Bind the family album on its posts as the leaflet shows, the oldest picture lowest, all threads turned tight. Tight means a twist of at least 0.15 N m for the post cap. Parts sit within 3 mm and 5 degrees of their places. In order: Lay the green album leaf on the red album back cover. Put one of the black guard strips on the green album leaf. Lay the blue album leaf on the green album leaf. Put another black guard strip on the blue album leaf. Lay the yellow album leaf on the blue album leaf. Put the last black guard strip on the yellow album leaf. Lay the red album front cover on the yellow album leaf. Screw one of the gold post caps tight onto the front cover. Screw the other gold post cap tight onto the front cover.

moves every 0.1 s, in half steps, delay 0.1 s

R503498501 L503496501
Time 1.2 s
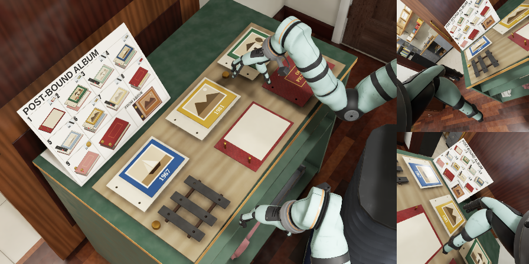C556 R521749463500600500405500532081t513490603i518589604m503590605e589760445 L523748351500600500595500468081t513510603i518411604m503410605e564740281

B503501495
B509505481
R499498503 B518509465
B525512451
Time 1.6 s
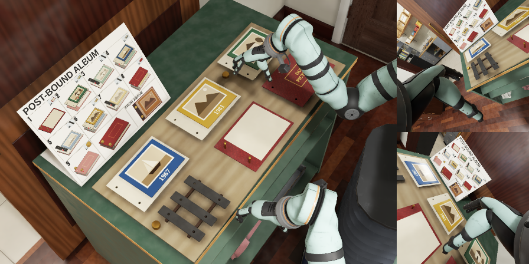C556 R523748467500600500407500536081t513490603i518589604m503590605e588760445 L520747355500600500593500464081t513510603i518411604m503410605e559740283

B530514441
B532515437
B531515439
B527513448
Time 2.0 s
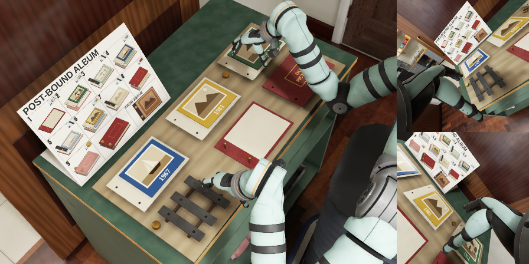C556 R521749484501600500415501552081t513490603i518589604m503590605e585760451 L498748374500600500585500448081t513510603i518411604m503410605e528741296

B520509460
L511494499 B512505477
hold
hold
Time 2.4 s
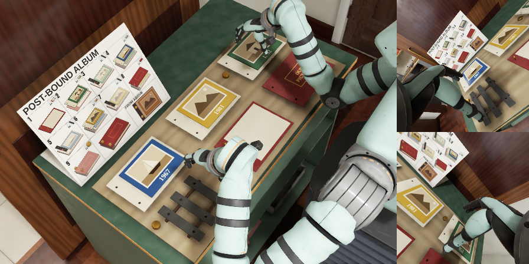C556 R524749494500600500420500560081t513490603i518589604m503590605e583760455 L490748388500600500580500439081t513510603i518411604m503410605e508740308

hold
hold
hold
hold
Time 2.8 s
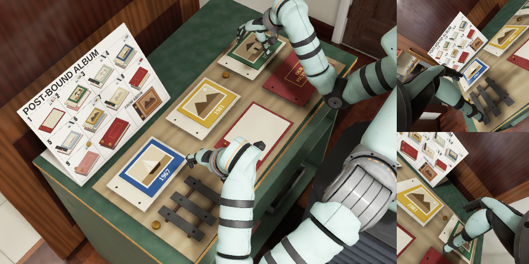C556 R525748494500600500420500560081t513490603i518589604m503590605e583760455 L491748387500600500580500439081t513510603i518411604m503410605e508740308

hold
hold
hold
hold
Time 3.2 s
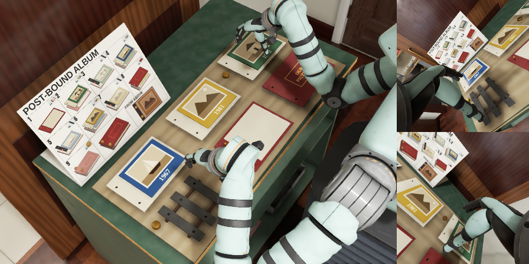C556 R524749494500600500420500560081t513490603i518589604m503590605e583760455 L490748387500600500580500440081t513510603i518411604m503410605e508740308

R502502501e504506511 L502502501e494482488
R502516501e510520529 L500514503e489474478
R502532501e514540543 L499532502498500499500e490506490
R503544503e517550549 L497552503498500496500e496544502
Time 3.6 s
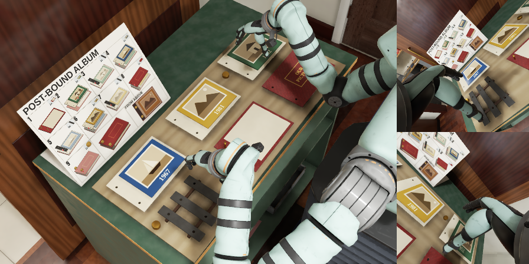C556 R524751494500600500420500560081t513490603i518589604m503590605e584762458 L490751387500600500580500440081t513510603i518411604m503410605e507737306

R503552503498500499500e520552552 L495566506497500495500e501560506
R502544501e512546543 L498560506e498552506
R503536500e503544531 L500554503497500497500e493546505
R504534498e495546516 L499552502495500496500e492546507
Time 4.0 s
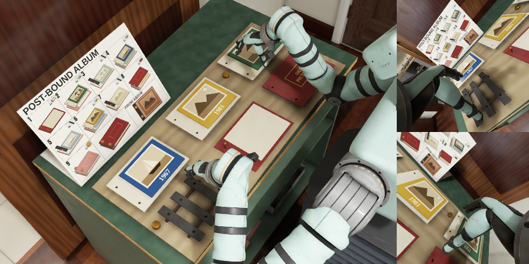C556 R524763494501600500420501560081t513490603i518589604m503590605e588773469 L489765388504600497580496440081t513510603i518411604m503410605e506748307

R503530500e484546500 L499548502498500496500e492544507
R503518500500500503500e470540486 L500534503500500497500e486532504
R504500498e481520495 L502514501498500499500e489514504
Re498500506
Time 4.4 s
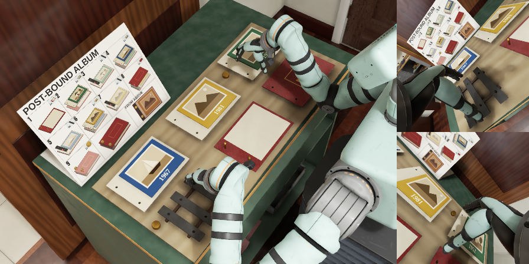C556 R524769494500600500420500560081t513490603i518589604m503590605e585783469 L488775389506600496579492440081t513510603i518411604m503410605e504757307

R506494499
hold
hold
E503498
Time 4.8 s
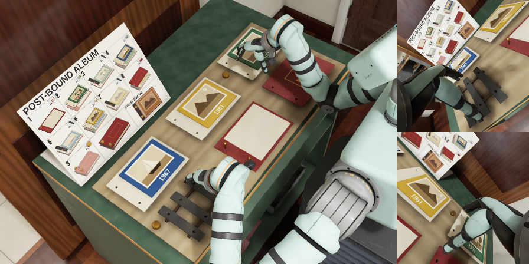C556 R525768494500600500420500560081t513490603i518589604m503590605e584784469 L489775389506600495579492440081t513510603i518411604m503410605e504757307

E519489
E540477
L503496500 E554470
E546474
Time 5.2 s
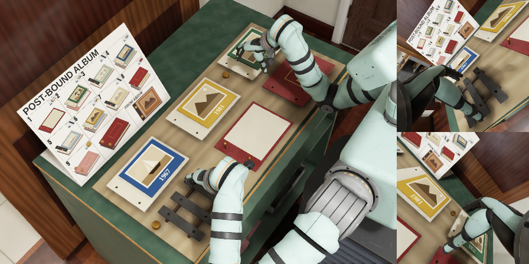C556 R524768494500600500420500560081t513490603i518589604m503590605e584784469 L488775389506600495579492440081t513510603i518411604m503410605e504757307

hold
hold
hold
hold
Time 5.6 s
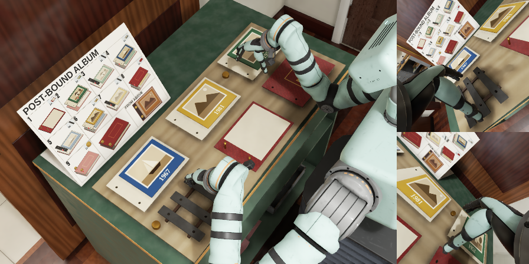C556 R524768494500600500420500560081t513490603i518589604m503590605e584784469 L488775389506600495579492440081t513510603i518411604m503410605e504757307

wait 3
Lm500501500
Li498500500m500516499
Li497500500m500537488
Li496500500m501547468
Li497500500m502536463
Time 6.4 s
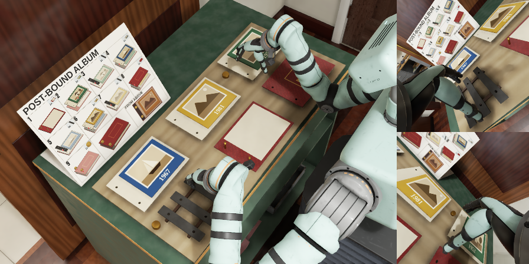C556 R524768494500600500420500560081t513490603i518589604m503590605e584784469 L488775389506600495579492440078t513510603i516411604m503428603e504757307

Li498500500m501517472
hold
Lm500502494
Lm500500496
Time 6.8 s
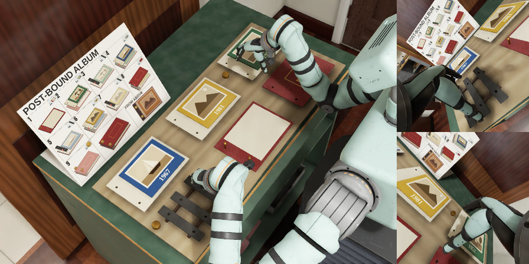C556 R524768494500600500420500560081t513490603i518589604m503590605e584784469 L488775389506600495579492440061t513511603i513411604m505463566e504757307

Rm500498500
Ri498500500m500484499
Ri496500500m500463488
Ri496500500m501453468
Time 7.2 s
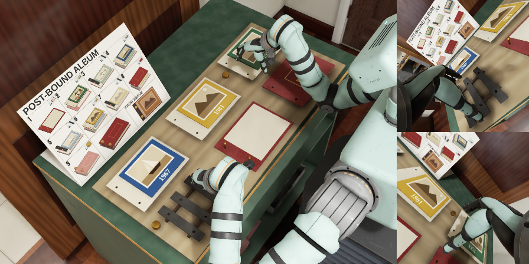C556 R524768494500600500420500560081t513490603i517589604m503585605e584784469 L488775389506600495579492440061t513511603i513411604m505463563e504757307

Ri497500500m502464463
Rm501483472
hold
Rm500498494
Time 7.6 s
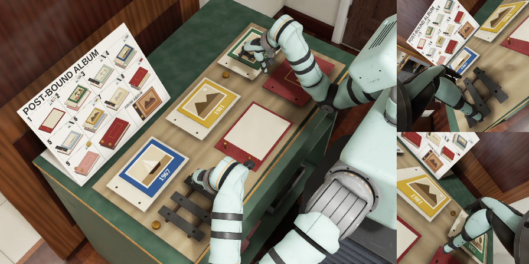C556 R524768494500600500420500560061t513490603i513589604m505537569e584784469 L488775389506600495579492440061t513511603i513411604m505463563e504757307

Rm500500496 Li500501500
R508500497498500501500t500503501i500497501 L506500508503500500500t500497501i500503501
R515506493495500504500t500514503i500487503m501500498 L510504520504500499500t500487503i500513503m501500498e505550532
R527518486492500506500t500504501i500496501 L519510538509500495500t500498500i500501500m501500500e522608577
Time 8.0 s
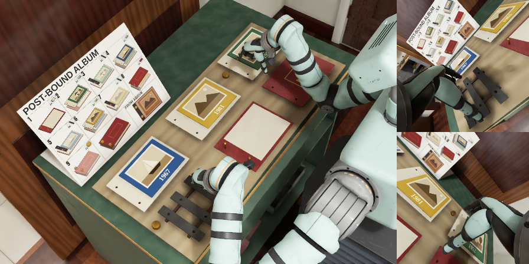C556 R525769494500600500420500560060t513490603i513588604m505536563e585784469 L489775389506600496579493440060t513510603i513412604m505463563e504758308

R540530479489500509500t500499500i500502500e551534501 L530516558514500495500t500501500e527610590
R547536476487500510500e572536520 L536522569515500496500m500500501e523576576
R549536475486500511500e583532529 L536522573515498496500e522556564
R548536473486500508500e587524534 L533520568515498496500
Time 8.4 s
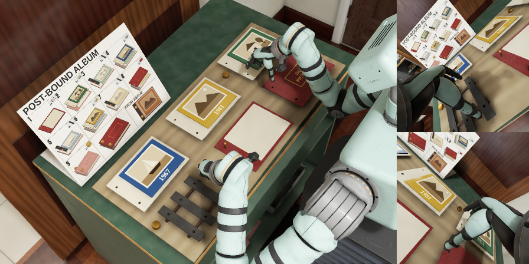C556 R532775489494600493420499561055t513493604i513586605m506536562e595791470 L494779401510599505579495439056t513507604i513414605m506463562e508778324

R545534473489498506500e587516537 L531520562513500497500
R542530472489498506500e579514520 L529518556512500496500
R540528474489500506500e568516496 L526516553510500497500
R532522480494500505500 L523514543509500498500
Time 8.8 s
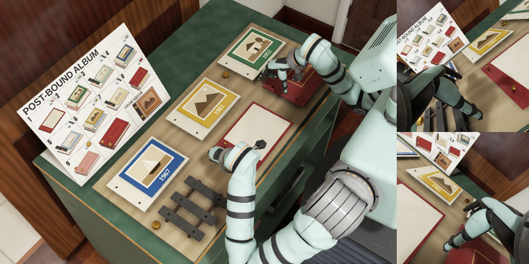C556 R541783483488598484420500560056t513492604i513585605m506536562e614795476 L500784416513598515580498439057t513508604i513414604m505463562e513787336

R522514486495500504500 L516508528506500498500
R514508492 L508502514
L504500505
hold
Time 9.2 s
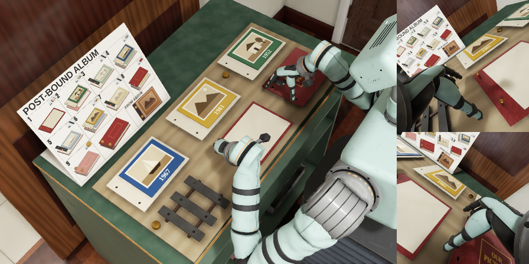C556 R546787480485597481420500561056t513492604i513585605m506536562e623798473 L504787423515597519579500439057t513508604i513414604m505463562e516790342

hold
hold
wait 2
R503496498 L502496499
L502494499
